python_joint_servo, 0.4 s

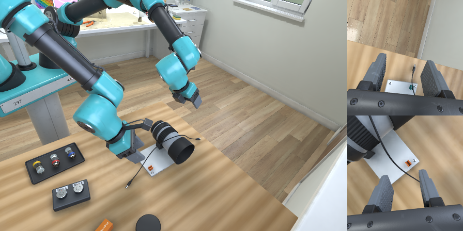R joints -7 50 93 -1 8 143, 756 -129 98, 47 36 -80, 63 -78 2, 45. L joints -9 58 64 116 -60 120, 795 168 147, 35 48 -80, 93 -24 26, 60. Camera 994 -454 599, -30 71 -64, 86 49 13
right.servo_j([-0.129, 0.880, 1.616, -0.010, 0.148, 2.504])
right.gripper.move(0.045)
left.servo_j([-0.153, 1.011, 1.110, 2.024, -1.039, 2.101])
left.gripper.move(0.060)

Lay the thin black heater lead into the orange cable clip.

right.servo_j([-0.161, 0.923, 1.546, -0.312, 0.376, 2.452])
